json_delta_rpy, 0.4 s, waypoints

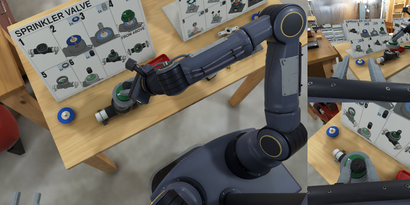R 456 115 148, 50 41 -76, 63 -78 0, 27. L 309 502 192, 82 -57 -7, -57 -81 -11, 42. Base. Camera 135 213 936, 28 -18 -94, -54 -84 0

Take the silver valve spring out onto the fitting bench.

{"right": {"position": {"x": 7.4, "y": -158.5, "z": 3.3}, "rotation": {"roll": 0.0, "pitch": 0.1, "yaw": -13.4}, "grip": 0.00}, "left": {"position": {"x": 40.7, "y": -110.3, "z": -13.8}, "rotation": {"roll": 8.8, "pitch": 12.2, "yaw": -3.6}}}
